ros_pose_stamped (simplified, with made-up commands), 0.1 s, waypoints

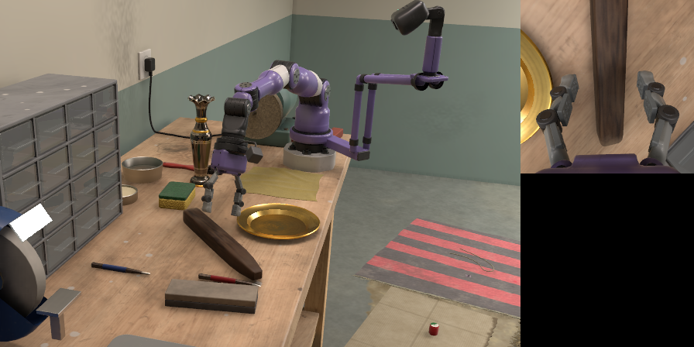R 449 316 69, 30 27 -92, 95 1 31, 58. Camera 985 1303 555, -50 -79 -34, -85 52 4
pose: {position: {x: 0.4491, y: 0.3160, z: 0.0686}, orientation: {x: 0.672, y: 0.712, z: 0.202, w: 0.017}}
gripper: {position: 0.0580}

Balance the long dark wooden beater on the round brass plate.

pose: {position: {x: 0.4568, y: 0.3278, z: 0.0596}, orientation: {x: 0.671, y: 0.707, z: 0.223, w: 0.003}}
